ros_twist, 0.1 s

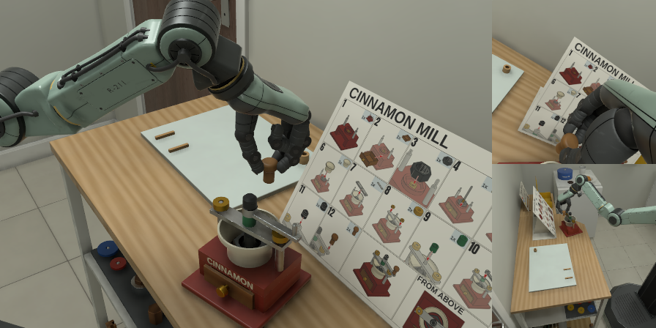R 535 -588 212, 0 0 -100, 95 -33 0, 18, tips 20 36 149, 31 74 150, 8 72 150, -14 52 68. Base. Camera 47 -1087 668, 55 63 -55, 75 -66 0

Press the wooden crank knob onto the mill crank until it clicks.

twist: {linear: {x: -0.090, y: -0.204, z: 0.050}, angular: {x: 0.01, y: -0.03, z: -0.03}}
gripper: {position: 0.003}
thumb: {thumb_x: 0.000, thumb_y: 0.000, thumb_z: 0.000}
index: {index_x: 0.000, index_y: 0.000, index_z: 0.000}
middle: {middle_x: 0.000, middle_y: 0.000, middle_z: 0.000}
ring: {ring_x: 0.000, ring_y: 0.000, ring_z: 0.000}
cmd_vel: {linear: {x: 0.000, y: 0.000}, angular: {z: 0.00}}
